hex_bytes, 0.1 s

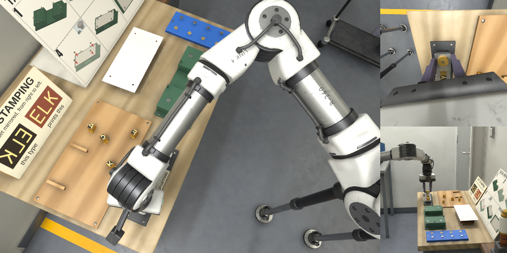R -50 726 104, 0 100 0, -99 0 17, 35. Base. Camera 771, 9 91 40, 99 -10 0

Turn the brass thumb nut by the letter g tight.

7F37FB7527D87FF7BBAE7800800800
